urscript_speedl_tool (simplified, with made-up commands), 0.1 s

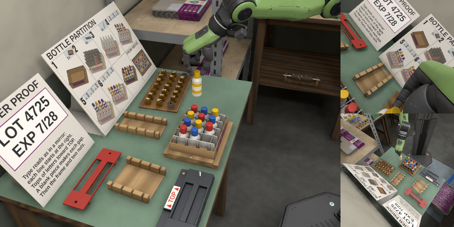R 50 507 831, -1 99 11, -100 -1 1, 6, tips 15 31 124, 16 60 125, 7 45 62, -11 43 56. Base. Camera 688, -3 62 78, 100 5 0

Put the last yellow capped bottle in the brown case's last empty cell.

speedl(in_tool([0.209, -0.003, -0.070, -0.12, 0.00, -0.64]), a=5)
rq_move(255)
set_thumb([0.000, 0.000, 0.000])
set_index([0.000, 0.000, 0.000])
set_middle([0.000, 0.000, 0.000])
set_ring([0.000, 0.000, 0.000])
set_base([0.000, 0.000, 0.00])
